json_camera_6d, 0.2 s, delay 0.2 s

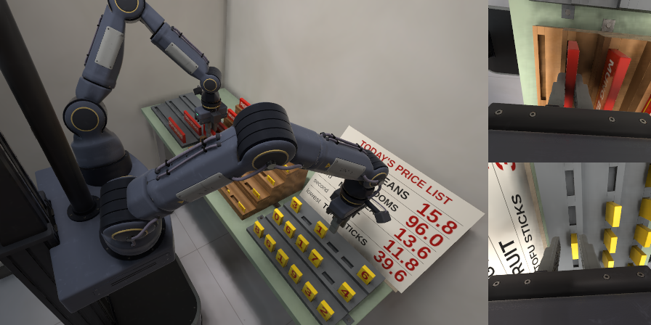R 265 179 791, -8 74 67, -82 34 -46, 27. L -127 -109 1074, -8 74 67, 82 -33 47, 11. Base. Camera 737, 8 -74 -67
{"right": {"position": [0.265, 0.179, 0.791], "rotation": [0.568, 0.584, -0.580, -0.820, 0.337, -0.463], "gripper": 0.027}, "left": {"position": [-0.127, -0.109, 1.074], "rotation": [-0.564, -0.588, 0.580, 0.822, -0.329, 0.466], "gripper": 0.011}, "base": [0.000, 0.000, 0.000]}

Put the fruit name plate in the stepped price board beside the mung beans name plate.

{"right": {"position": [0.317, 0.251, 0.742], "rotation": [0.568, 0.582, -0.582, -0.820, 0.338, -0.462], "gripper": 0.027}, "left": {"position": [-0.126, -0.103, 1.074], "rotation": [-0.564, -0.585, 0.583, 0.822, -0.329, 0.465], "gripper": 0.000}, "base": [0.000, 0.000, 0.000]}
